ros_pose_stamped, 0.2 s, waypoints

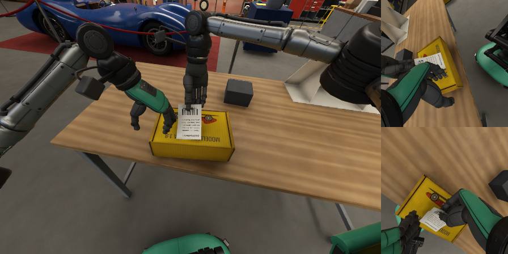R 520 -92 913, -71 19 -68, 66 -17 -73, 0, tips 15 39 124, 21 50 125, 3 48 123, -13 47 122, -28 49 110. L 454 27 908, 1 21 -98, 8 97 21, 62, tips 15 -8 125, 21 -85 126, 4 -85 125, -12 -86 122, -27 -86 110. Base. Head -11 35. Camera 183 -18 1204, 65 -16 -75, -19 -98 5
right_pose: {position: {x: 0.5197, y: -0.0919, z: 0.9134}, orientation: {x: -0.727, y: -0.559, z: 0.243, w: 0.316}}
right_gripper: {position: 0.0000}
right_thumb: {thumb_x: 0.0154, thumb_y: 0.0390, thumb_z: 0.1238}
right_index: {index_x: 0.0214, index_y: 0.0503, index_z: 0.1254}
right_middle: {middle_x: 0.0031, middle_y: 0.0484, middle_z: 0.1231}
right_ring: {ring_x: -0.0128, ring_y: 0.0474, ring_z: 0.1220}
right_little: {little_x: -0.0276, little_y: 0.0492, little_z: 0.1097}
left_pose: {position: {x: 0.4539, y: 0.0274, z: 0.9082}, orientation: {x: 0.042, y: 0.993, z: 0.107, w: 0.003}}
left_gripper: {position: 0.0621}
left_thumb: {thumb_x: 0.0151, thumb_y: -0.0081, thumb_z: 0.1247}
left_index: {index_x: 0.0212, index_y: -0.0851, index_z: 0.1257}
left_middle: {middle_x: 0.0041, middle_y: -0.0853, middle_z: 0.1254}
left_ring: {ring_x: -0.0122, ring_y: -0.0864, ring_z: 0.1217}
left_little: {little_x: -0.0272, little_y: -0.0859, little_z: 0.1101}
base: {forward: 0.0000, left: 0.0000, turn_left: 0.000}
head: {pan: -0.201, tilt: 0.620}

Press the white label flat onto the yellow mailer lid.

right_pose: {position: {x: 0.5260, y: -0.0931, z: 0.9019}, orientation: {x: -0.727, y: -0.560, z: 0.242, w: 0.315}}
right_thumb: {thumb_x: 0.0146, thumb_y: 0.0530, thumb_z: 0.1187}
right_index: {index_x: 0.0206, index_y: 0.0432, index_z: 0.1228}
right_middle: {middle_x: 0.0052, middle_y: 0.0431, middle_z: 0.1197}
right_ring: {ring_x: -0.0128, ring_y: 0.0473, ring_z: 0.1220}
left_pose: {position: {x: 0.4538, y: 0.0277, z: 0.9084}, orientation: {x: 0.042, y: 0.993, z: 0.107, w: 0.003}}
left_gripper: {position: 0.0619}
left_thumb: {thumb_x: 0.0152, thumb_y: -0.0078, thumb_z: 0.1247}
left_index: {index_x: 0.0213, index_y: -0.0844, index_z: 0.1257}
left_middle: {middle_x: 0.0041, middle_y: -0.0855, middle_z: 0.1254}
left_ring: {ring_x: -0.0123, ring_y: -0.0862, ring_z: 0.1217}
left_little: {little_x: -0.0280, little_y: -0.0890, little_z: 0.1091}
base: {forward: -0.0002, left: 0.0000, turn_left: 0.000}
